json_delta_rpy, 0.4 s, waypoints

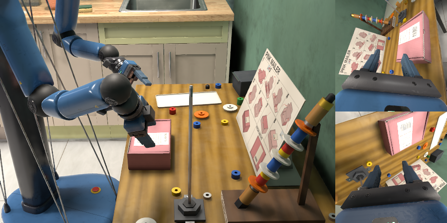R 543 -227 181, 14 53 -84, -28 83 48, 60. L 402 44 172, 81 -47 -35, -47 -16 -86, 60. Base. Camera 920 -1081 753, -31 82 -48, 94 34 -2

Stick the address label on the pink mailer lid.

{"done": true}
